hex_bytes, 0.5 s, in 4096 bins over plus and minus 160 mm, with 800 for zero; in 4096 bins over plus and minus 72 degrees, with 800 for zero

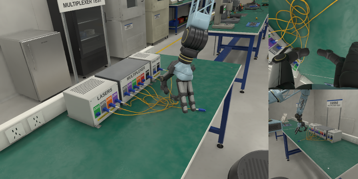R 130 476 838, -35 93 2, 54 22 -82, 22, tips 0 -24 158, 30 123 159, 0 22 160, -30 125 157. Camera 585, -3 46 89, 100 7 0

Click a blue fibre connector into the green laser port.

C079AE76077D92EBE0DA2800800800800800800800800800800800800
